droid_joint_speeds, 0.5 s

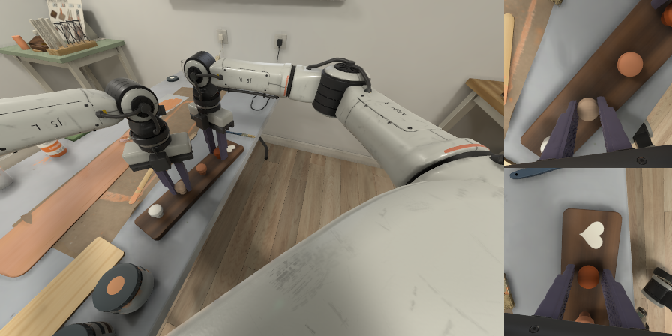R joints 89 26 -87 72 -92 92 113, 559 -157 41, 0 0 -100, -92 -40 0, 42. L joints 100 8 -103 79 -78 80 57, 480 -7 41, 0 0 -100, -22 -98 0, 30. Torso joints 212. Base. Camera 137 -40 438, 57 -34 -75, -51 -86 0

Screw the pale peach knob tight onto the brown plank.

[0.00, 0.01, -0.01, 0.02, 0.00, -0.01, -2.11, 0.67, -0.09, 0.01, 0.12, 0.00, -0.11, 0.09, -2.11, 1.00, 0.000, 0.000, 0.000, 0.000]
